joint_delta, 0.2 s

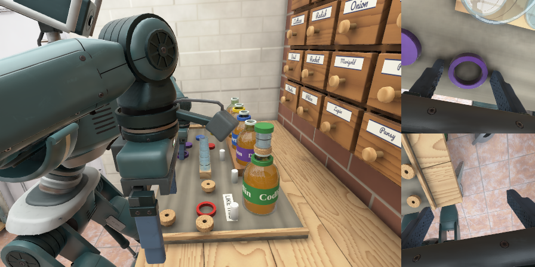R joints 118 80 -95 129 -72 104 -129, 310 -318 234, 0 0 -100, 0 -100 0, 110. L joints 100 71 -124 138 -103 72 -113, 272 263 27, -7 0 -100, 0 -100 0, 70. Torso joints 335. Base. Camera 371 -546 443, -2 93 -38, 100 0 -5

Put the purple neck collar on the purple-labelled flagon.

L500500500500500500500481 B500500500
